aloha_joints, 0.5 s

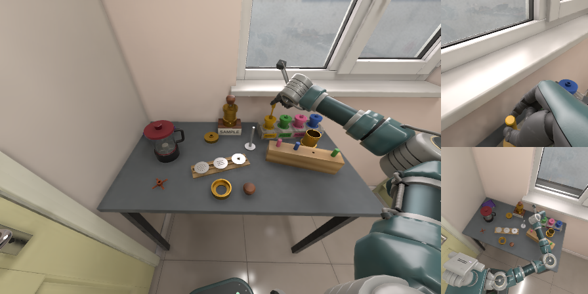R joints 87 65 -80 89 -138 66 -63, 693 -411 190, 64 20 -74, 32 -95 2, 5, tips 15 32 124, 16 61 125, 7 44 66, -10 42 59, -21 41 54. Torso joints 611. Base. Head -13 44. Camera 133 -23 516, 70 -16 -70, -22 -97 0
[1.521, 1.128, -1.404, 1.557, -2.408, 1.158, -1.099, 0.05, 0.015, 0.032, 0.124, 0.016, 0.061, 0.125, 0.007, 0.044, 0.066, -0.010, 0.042, 0.059, -0.021, 0.041, 0.054, 0.611, 0.000, 0.000, 0.000, -0.226, 0.769]

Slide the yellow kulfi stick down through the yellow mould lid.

[1.433, 1.133, -1.426, 1.561, -2.479, 1.088, -1.017, 0.00, 0.016, 0.042, 0.121, 0.017, 0.052, 0.122, 0.007, 0.043, 0.066, -0.010, 0.042, 0.059, -0.021, 0.040, 0.054, 0.611, 0.000, 0.000, 0.000, -0.226, 0.769]
